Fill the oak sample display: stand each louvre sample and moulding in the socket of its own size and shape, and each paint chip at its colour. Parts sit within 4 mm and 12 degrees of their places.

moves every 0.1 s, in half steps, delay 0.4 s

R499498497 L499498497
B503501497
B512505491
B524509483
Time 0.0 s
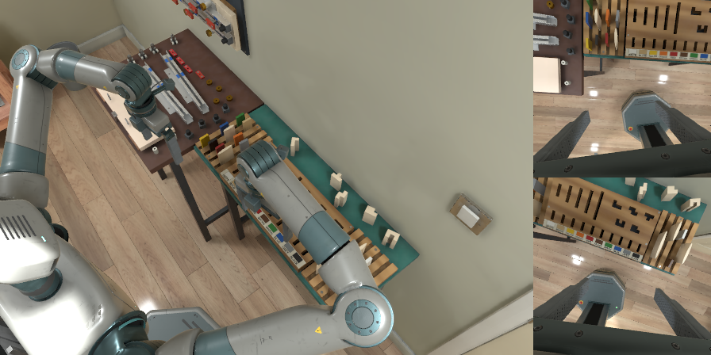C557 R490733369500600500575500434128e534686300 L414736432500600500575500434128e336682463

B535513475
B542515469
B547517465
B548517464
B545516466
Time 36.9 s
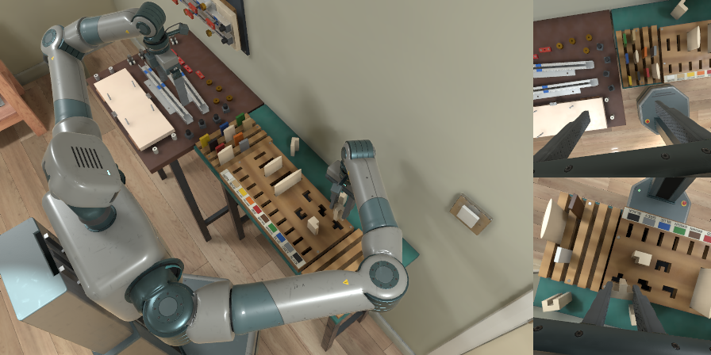C557 R542783399489599491435500576038e549713320 L415735489500600500560500420128e337697503

hold
R499500497
hold
hold
R499500497
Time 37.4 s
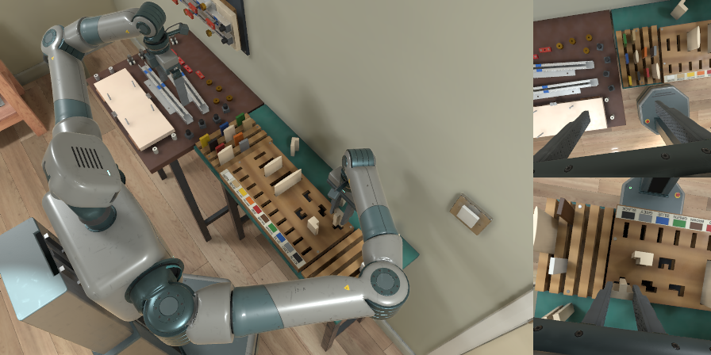C557 R542787398489599491441500580038e550715318 L415735489500600500560500420128e337697504

R499506497
R499510497
R499512497
R499512497501500498500
R499512497
R499514497
R499514497
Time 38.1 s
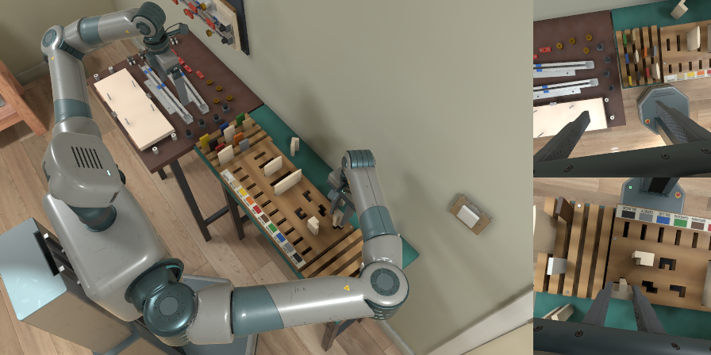C557 R542788398489599491440500580038e550716318 L415735489500600500560500420128e337697504

R499514497
R499512497
R499512497
R499512497
R499512497
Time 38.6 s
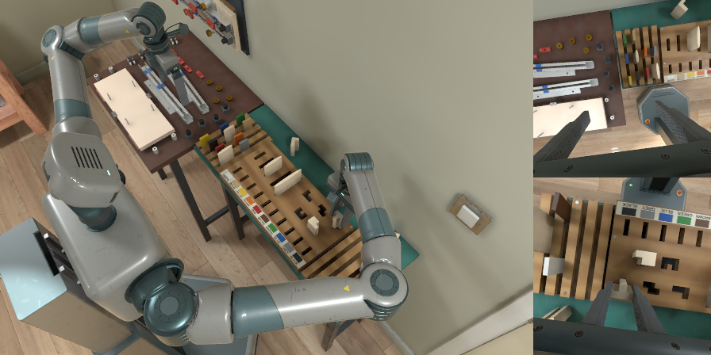C557 R542791398489599492440500580038e549718318 L415735489500600500560500420128e337697504

R499512497
R501510498
hold
hold
hold
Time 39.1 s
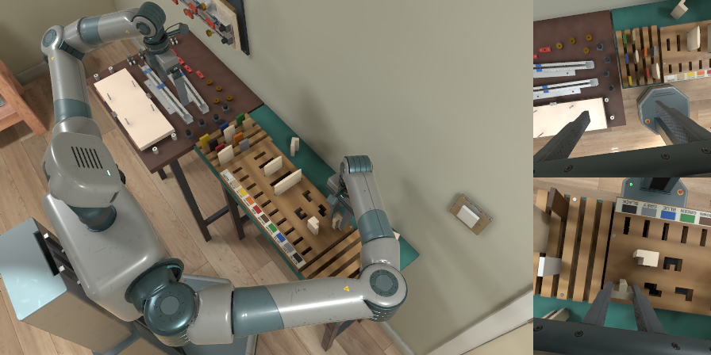C557 R542795398489599492440500580038e549719318 L415735489500600500560500420128e337697504

R499498497500502500517
R499494497
R499484497
R499470497
R503444495503498499500
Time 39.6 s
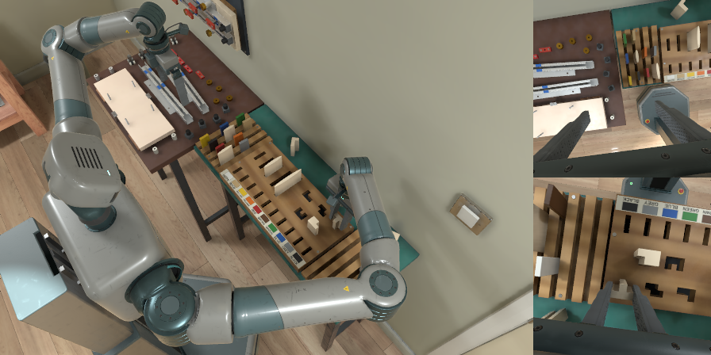C557 R542796398489599492440500580040e549720319 L415735489500600500560500420128e337697504

R511424492504496497500
R536418486510488489500
R561428478516478481500
R582450473525468472500
R593472471532460466500
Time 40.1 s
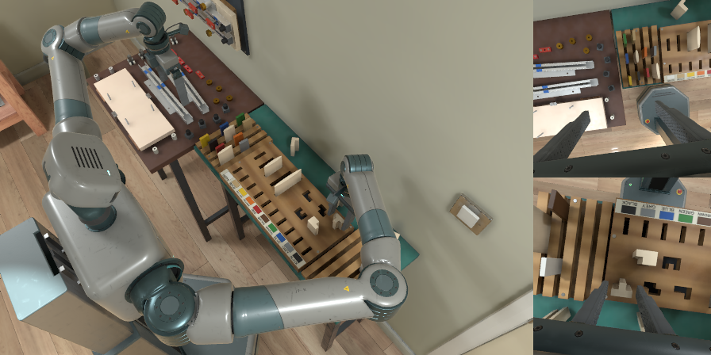C557 R542790398490599492441500580055e550716317 L415736489500600500560500420128e337697504

R593490471537458464500
R588498473537460469500
R582504473532468475500
R579510473524476483500e487518425
R573516473e490512451
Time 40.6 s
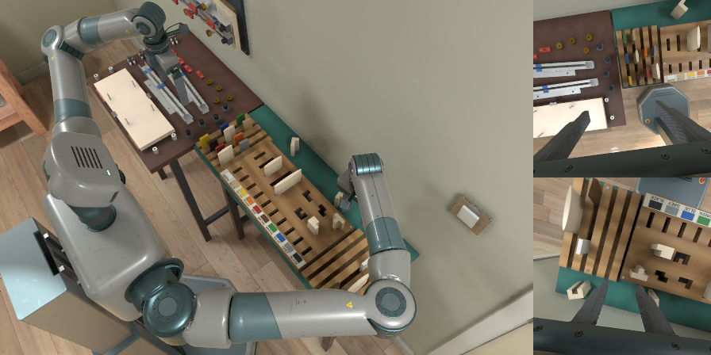C557 R557778394507599508425500567055e550712300 L415735489500600499560500420128e337697504

R566520474506494496500
R552524478503498499500
R541526480
R529526485
R519524489
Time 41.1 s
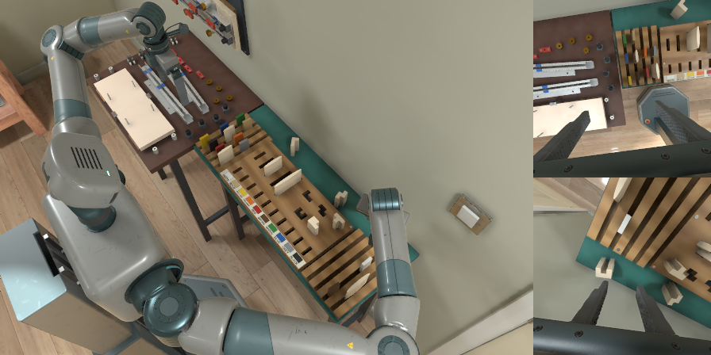C557 R575780388517594529414500551055e548715285 L415735489500600500560500420128e337697504

R510520494
R504514497
hold
hold
hold
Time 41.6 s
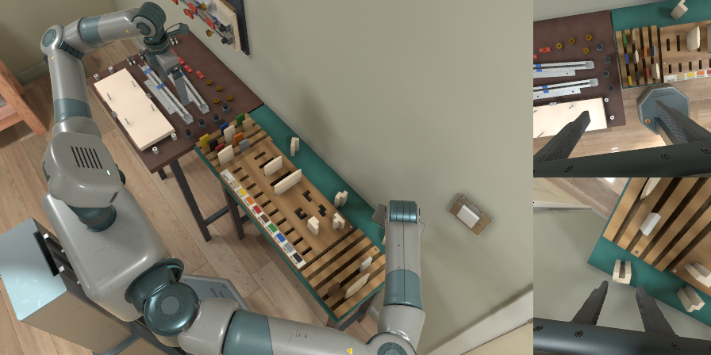C557 R583786385517594530413500550055e547718283 L415735489500600500560500420128e337697504

R497514496
R497530496
R497546496
R498550499
R498544499
